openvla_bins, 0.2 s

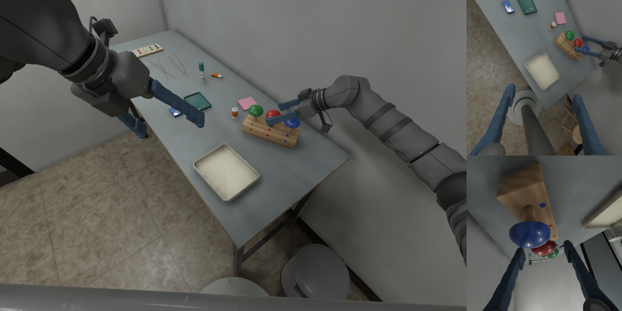R 160 -154 751, -62 7 78, -56 66 -51, 86. L -132 -64 419, 31 32 90, 95 -13 -29, 124. Camera 620, 0 -62 -79

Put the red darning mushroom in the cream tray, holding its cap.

125 130 135 128 128 128 177 128 128 128 128 128 128 255
